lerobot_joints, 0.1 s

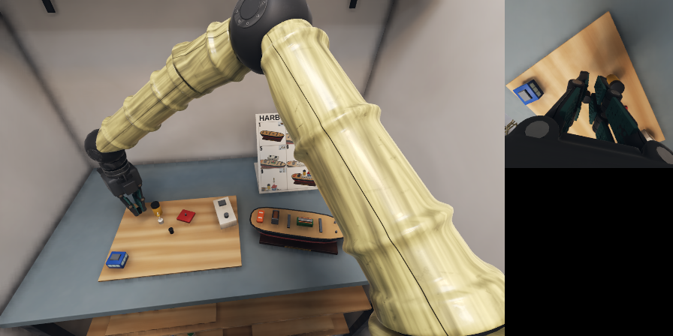R joints 122 -13 51 87 -48 -53 33, 648 301 100, 1 0 -100, 66 -75 0, 12. Torso joints 603. Camera 134 -9 660, 76 -8 -65, -11 -99 0
{"j1.pos": 121.9, "j2.pos": -12.9, "j3.pos": 51.4, "j4.pos": 86.9, "j5.pos": -47.8, "j6.pos": -53.4, "j7.pos": 32.7, "grip.pos": 11, "t1.pos": 602.7}

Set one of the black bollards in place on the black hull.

{"j1.pos": 125.3, "j2.pos": -8.6, "j3.pos": 50.7, "j4.pos": 93.2, "j5.pos": -47.1, "j6.pos": -52.4, "j7.pos": 35.9, "grip.pos": 0, "t1.pos": 602.6}
